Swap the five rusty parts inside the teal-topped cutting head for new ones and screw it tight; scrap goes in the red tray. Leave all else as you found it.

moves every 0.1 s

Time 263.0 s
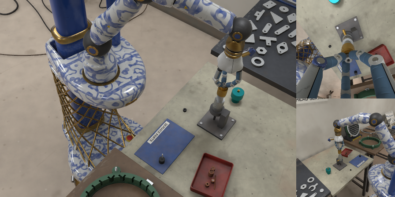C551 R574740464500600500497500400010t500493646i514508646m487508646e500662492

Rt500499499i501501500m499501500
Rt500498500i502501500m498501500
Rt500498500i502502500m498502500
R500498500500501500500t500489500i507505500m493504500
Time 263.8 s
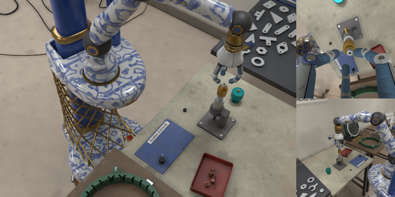C551 R572733465500600500506500400033t500478646i523513647m478513647e497660493

R475496510500484500500t500499500i497498500
R467503514500483500500
R464509515500482500500m501499500
R466517513500482501500
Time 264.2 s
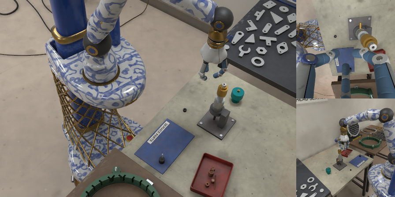C551 R558736471501600500532499405030t500477646i520512647m480512647e485654496

R470528511500483501500
R475538510501483500500
R481545508501483500500
R486548506500483501500
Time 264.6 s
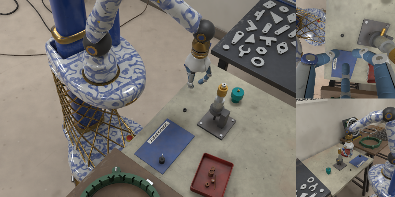C551 R549754475500600500555500417030t500477646i520511647m480511647e480652497

R490550504500483500500
R493550502500483500500
R495548501500483500500
R497544502500482500500
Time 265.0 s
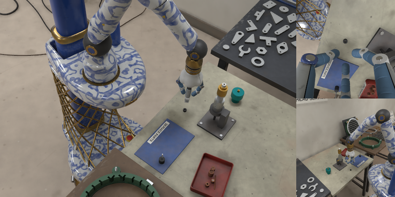C551 R546776476499600500575500434030t500477646i520511647m480511647e489656493

R498538501500483499500
R499530500500483499500
R500522500500482499500
R499515501500485500500
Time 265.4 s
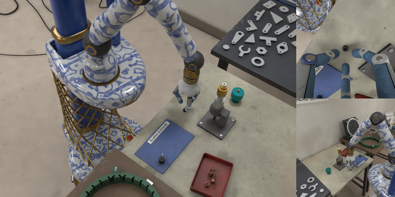C551 R546788476500600500590500457030t500477646i520511647m480511647e497661488

R499507500500493500500
R500501500
hold
hold
R500507500
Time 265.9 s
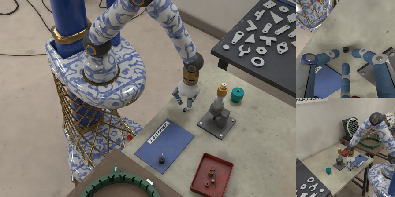C551 R546789476500600500591500460030t500477646i520511647m480511647e498662488

R499514500
R499516500
R500515500
R500512500
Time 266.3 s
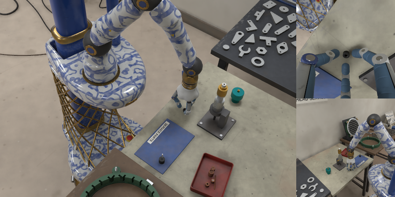C551 R545796476500600500591500460030t500477646i520511647m480511647e502665486

R500508500
R500504500
R500501500
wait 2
Rt500505500i496498500m504498500
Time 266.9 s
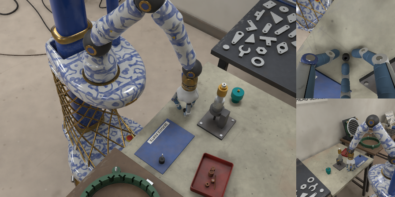C551 R545798476500600500591500460030t500477646i520511646m480511646e504666486

hold
Rt500505500i496498500m504498500
Rt500505500i496498500m504498500
Rt500505500i496498500m504498500
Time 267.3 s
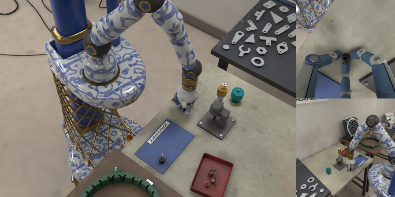C551 R545798476500600500591500460020t500483646i516509646m484509646e504666486

Rt500505500i496498500m504498500
Rt500505500i496498500m504498500
Rt500505500i496498500m504498500
Rt500502498i497498498m503498498
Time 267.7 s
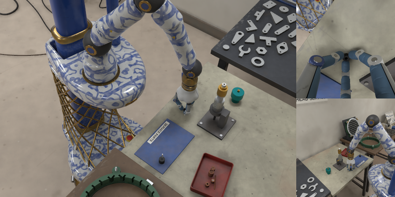C551 R545798476500600500591500460013t500487647i514508647m487508647e504666486

Rt500504497i494496496m506496496
R500499500
R500492500i495497497m505497497
R500482500
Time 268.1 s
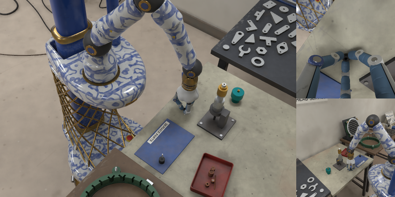C551 R545797476500600500591500460012t500487646i513507646m488507646e503665486

R500472500500499500500
R501463499
R502456499500499500500
R503452499
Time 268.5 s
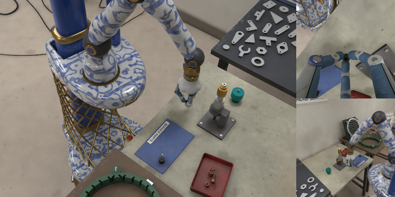C551 R546781476500600500592499461012t500487646i513507646m488507646e492658490

R505450498501499500500
R507450496501498501500
R509451495
R512452494500499500500
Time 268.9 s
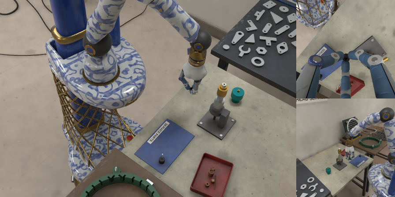C551 R548759475500600500593500462012t500487646i513507646m488507646e482653494

R515453493500499500500
R520457491
R526463488500499501500
R531471485
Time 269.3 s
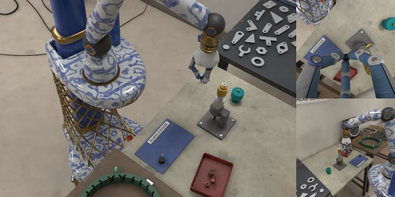C551 R557740471500600500593500464012t500487646i513507646m488507646e482653493

R534478484500499500500
R533485484
R529491486500499500500
R523498489500498499500
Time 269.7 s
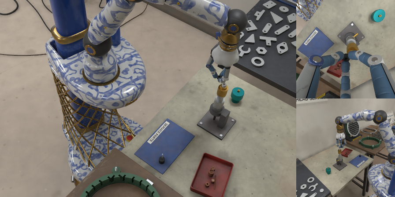C551 R570732464499600500594501465012t500487646i513507646m488507646e494659488

R515504493
R508505496
R503503498
hold
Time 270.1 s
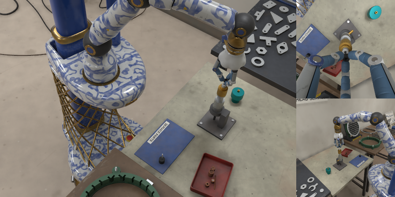C551 R575734462500600500594500466012t500487646i513507646m488507646e497662486

hold
hold
R499505501
R498509502
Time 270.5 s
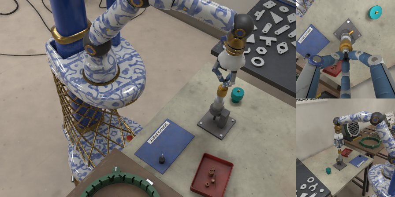C551 R574735462500600500594500466012t500487646i513507646m488507646e497662486

R498508501
R499505500
R500503500
hold
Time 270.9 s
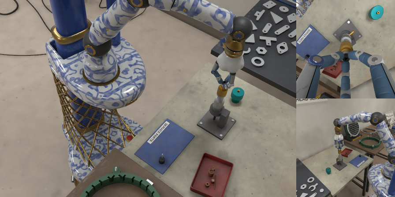C551 R574738463500600500594500466012t500487646i513507646m488507646e497662486

hold
hold
Rt500502499i497499499m502499499
R500500500500499500500t500501500i499500500m501500500
Rt500499500i501500500m499500500
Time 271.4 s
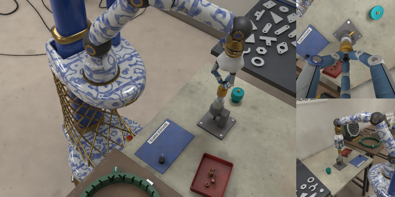C551 R574737463500600500594500467012t500487646i513508646m487507646e497662486

Rt500498500i502501500m499501500
Rt500497500i502501500m498501500
R500498500t500497500i503501500m497502500
R500490500t500495500i503502500
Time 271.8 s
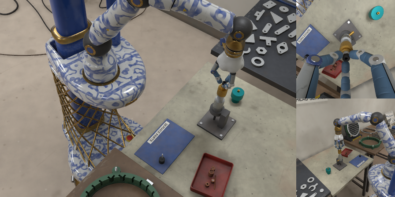C551 R574737463500600500594500467017t500484646i515508646m485508646e497662486

R499483499i502501500
R496483496500497500500t500497500i501501500m498501500
R491487492500494500500
R483496485500492500500t500499500
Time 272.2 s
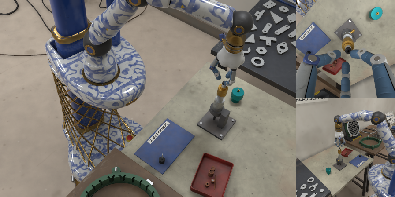C551 R572731461500600500596500471023t500480646i517510646m483510646e495660486

R476505479500492500500
R471513474500492500500
R467519471500492500500
R465522470500492500500
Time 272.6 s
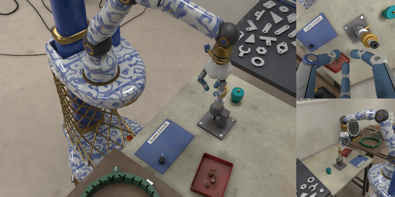C551 R560736450500600500599500483024t500480646i517510646m482510646e488657484

R465524470500492500500
R466525470499492501500
R467526470499492501500
R467526471500492500500
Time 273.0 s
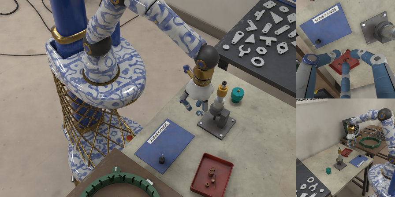C551 R545747437500600500600500496024t500480646i517510646m482510646e483657480

R467527471500492500500
R467528471499492500500
R468528472499492500500
R470528474500492500500
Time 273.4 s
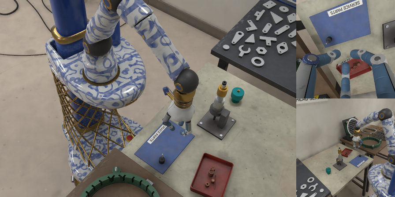C551 R530760424500600500600500508024t500480646i517510646m482510646e480658474

R473529477500492500500
R479527481499492500500
R484524486499492500500
R490520491500492500500
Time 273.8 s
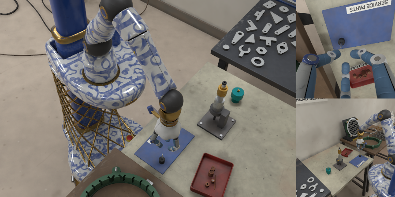C551 R521772415500600500598500521024t500480646i517510646m482510646e479662466

R495515496500492500500
R498508499
R499502500
hold
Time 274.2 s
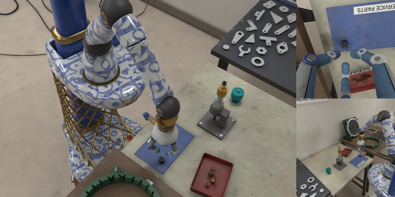C551 R519776414500600500596500528024t500480646i517510646m482510646e479663463

hold
R499505499
R498510498
R498514498
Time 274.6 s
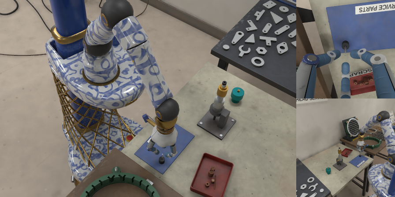C551 R519779413500600500596500528024t500480646i517510646m482510646e480664462

R499515499
R500513500
R500510501
R500505500
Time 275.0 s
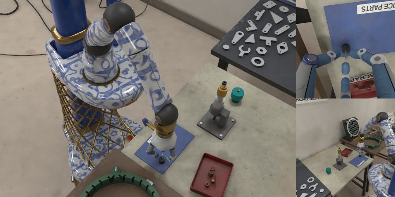C551 R519784413500600500596500528024t500480646i517510646m482510646e481666460

hold
R500500500
hold
Rt500502500i498499500m501499500
R500500500t500504500i496498500m503498500
R501501501t500504500
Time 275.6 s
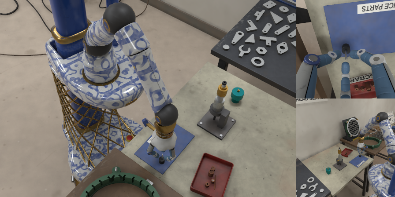C551 R519785413500600500596500528020t500482646i515509646m484509646e481667459

Rt500504500i496498500m504498500
R500500500t500504500i496498500m504498500
Rt500504500i496498500
Rt500504500i496498500m504498500
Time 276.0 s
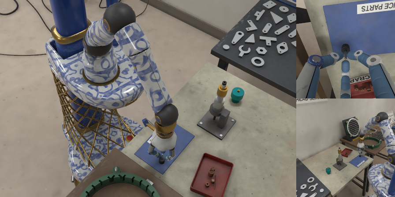C551 R519785413500600500596500528011t500487646i511506646m488507646e481667459

Rt500504500i496498500m504498500
Rt500504500i496498500
Rt500504500i496498500m504498500
Rt500504500i496497500m504498500
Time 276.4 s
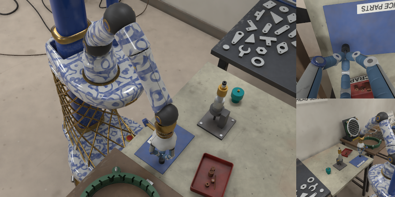C551 R519785413500600500596500528003t500491647i507505647m491505647e481667459

Rt500501499i499499499m501499499
Rt500503498i495497497m505497497
Rt500504497i494496495m506496496
R500498500t500505498i493496496
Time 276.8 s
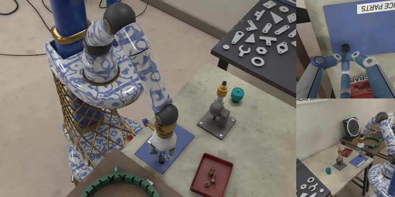C551 R519785413500600500596500528001t500491646i507504646m492505646e481667459

R500491500
R500482500500499500500i494497497
R501472501500498500500
R504464504500496500500
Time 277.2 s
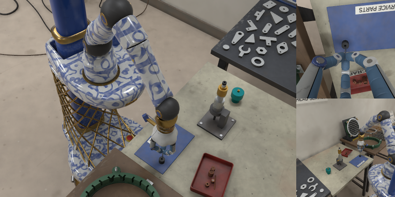C551 R519775414500600500595500530001t500492646i506504646m492505646e479664463

R512459510500494500500
R519458516500492500500
R525460521500491500500
R528463525501491500500
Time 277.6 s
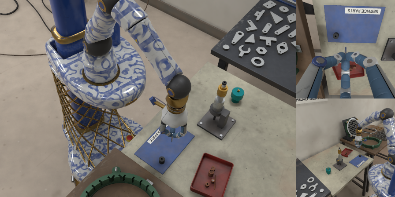C551 R528757422500600499591500541001t500492646i506504646m492505646e477658472

R531465527501491500500
R532467527500492500500
R532469528500492500500
R533471529501491500500
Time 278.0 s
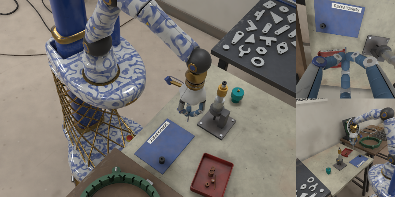C551 R542743434500600499585500552001t500492646i506504646m492505646e478656479

R534472529501491500500
R534472529501491500500
R534472529500492500500
R534473530500492500500
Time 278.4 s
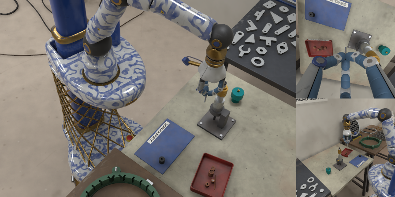C551 R557730447500600499578501563001t500492646i506504646m492505646e483657481

R534475529500491500500
R532477527501491500500
R527482523501491500500
R523487520500491499500
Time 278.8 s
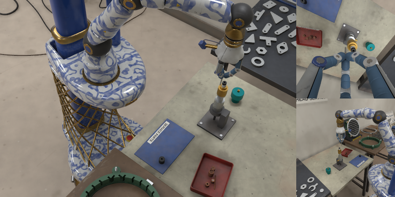C551 R570721459499600500568500573001t500492646i506504646m492505646e492660481

R517494515500492499500
R511500510500492500500
R505502504
R502501501
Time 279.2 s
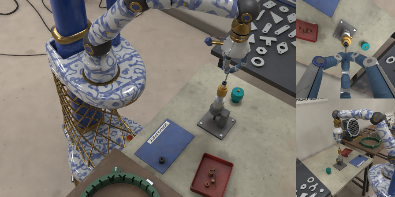C551 R574721462499600500561501579001t500492646i506504646m492505646e496662482

R500500500501500499500
hold
hold
R499503500
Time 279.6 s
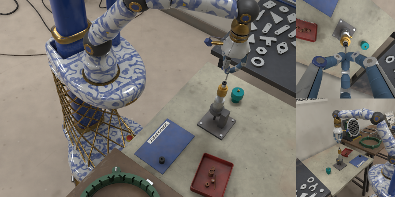C551 R574721462500600500561500579001t500492646i506504646m492505646e495662482

R498506500
R499507500
R500508500
R500512499
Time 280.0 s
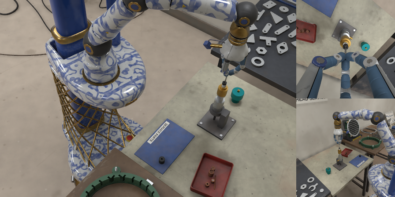C551 R574724463500600500561500579001t500492646i506504646m492505646e495662481

R500514499
R500515499
R500516500
R500514500
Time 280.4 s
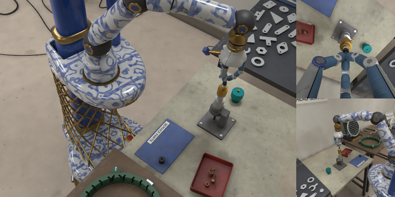C551 R574732462500600501561500579001t500492646i506504646m492505646e495662481

R500510500
R499507500
R499505500
R500502500
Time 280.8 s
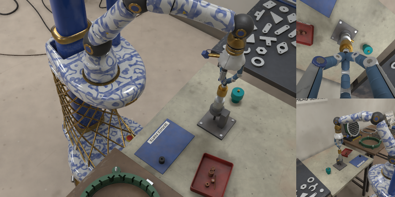C551 R574735462500600500561500579001t500492646i506504646m492505646e495662480

hold
R500500501
hold
R500500500t500504498i496498498m505498497
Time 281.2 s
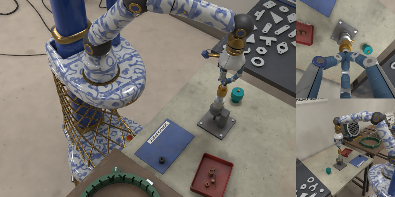C551 R574735462500600500561500579001t500492646i506504646m492505646e495662480

Rt500501499i499499499m502499499
R500500500499499500500t500499500i501500500m499500500
Rt500498500i501501500m499500500
Rt500498500i502501500m498501500
